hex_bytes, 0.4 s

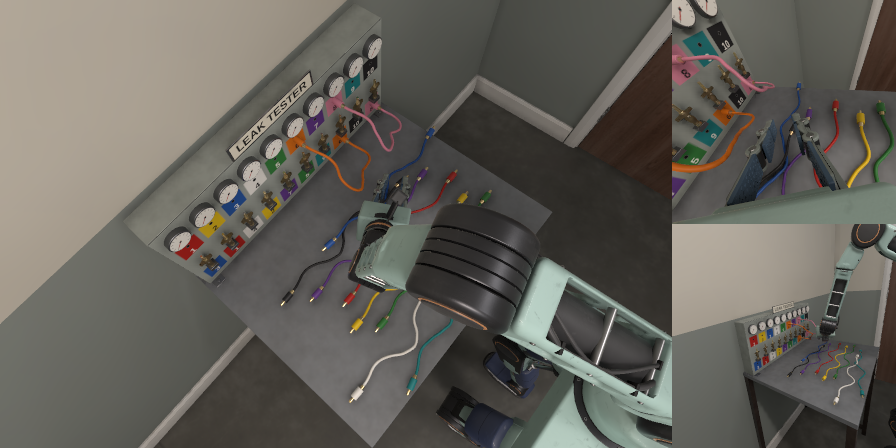R 49 839 416, 19 53 83, 97 0 -23, 29. Base. Camera 938, -9 93 36, 100 10 0

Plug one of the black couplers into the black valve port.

70F80890F6FE7AA8A5C95800800800
